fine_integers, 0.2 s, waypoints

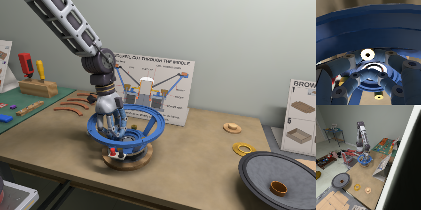R 636 -258 81, -4 -19 -98, 98 -19 0, 12, tips 17 -14 145, 18 14 145, -18 5 146, -18 -4 146. Base. Camera 109 -533 488, 87 22 -45, 26 -96 5
63582,-25775,8142,23172,19151,-2321,1188,1704,-1408,14532,1842,1380,14462,-1842,476,14587,-1842,-413,14644,0,0,0

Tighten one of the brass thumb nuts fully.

63686,-25472,8241,23228,19122,-2272,0,1704,-1508,14532,1842,1280,14462,-1842,376,14587,-1842,-313,14644,-1,-10,-6
